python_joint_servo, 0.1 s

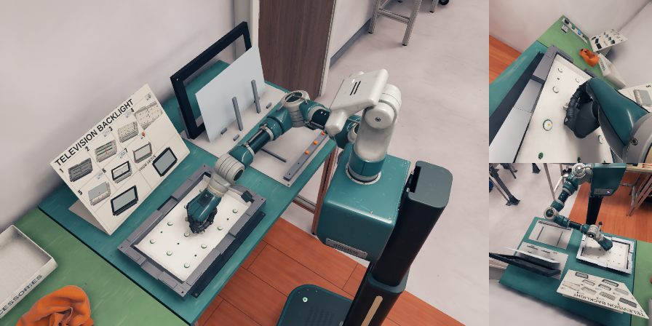R joints 64 35 -86 110 60 -40 9, 461 88 25, 6 17 -98, 36 91 18, 0, tips 17 38 105, 20 50 105, 6 43 72, -10 40 64, -21 39 58. Torso joints 701. Base. Camera 29 692 1205, 28 -59 -76, -91 -42 -1
arm.servo_j([1.114, 0.618, -1.499, 1.916, 1.041, -0.692, 0.163])
arm.gripper.move(0.000)
arm.move_thumb(0.017, 0.038, 0.105)
arm.move_index(0.020, 0.050, 0.105)
arm.move_middle(0.006, 0.043, 0.072)
arm.move_ring(-0.010, 0.040, 0.064)
arm.move_little(-0.021, 0.039, 0.058)
torso.move(0.701)
base.move(0.000, 0.000, 0.000)

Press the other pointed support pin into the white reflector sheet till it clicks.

arm.servo_j([1.095, 0.612, -1.512, 1.892, 1.027, -0.674, 0.153])
arm.move_thumb(0.018, 0.040, 0.105)
arm.move_index(0.020, 0.049, 0.106)
arm.move_middle(0.006, 0.043, 0.069)
arm.move_ring(-0.010, 0.040, 0.061)
arm.move_little(-0.021, 0.039, 0.055)
